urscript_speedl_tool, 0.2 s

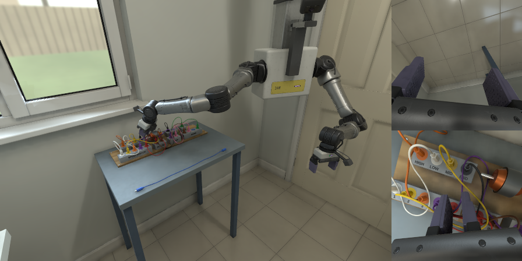R -306 455 957, -45 85 28, 44 -6 89, 17. L 588 606 783, 0 100 0, -99 0 -15, 94. Base. Camera 1371, -2 43 90, 100 5 0

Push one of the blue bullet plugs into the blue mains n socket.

speedl(in_tool([-0.159, 0.009, -0.156, 0.44, -0.49, -0.72]), a=5) # right
rq_move(208) # right
speedl(in_tool([0.000, 0.000, 0.000, 0.00, 0.00, 0.00]), a=5) # left
rq_move(0) # left
set_base([0.000, 0.000, 0.00])
